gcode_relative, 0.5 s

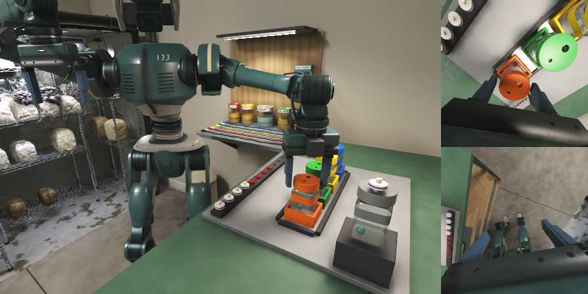R 398 -124 316, 0 0 -100, 0 -100 0, 110. L 452 460 116, 1 0 -100, -1 100 0, 70. Base. Camera 973 294 390, -94 -6 -34, -5 100 -3

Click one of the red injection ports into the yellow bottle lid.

T2 G91 G1 X-27.3 Y-12.6 Z29.0 A0.0 B0.0 C14.5 S69.9
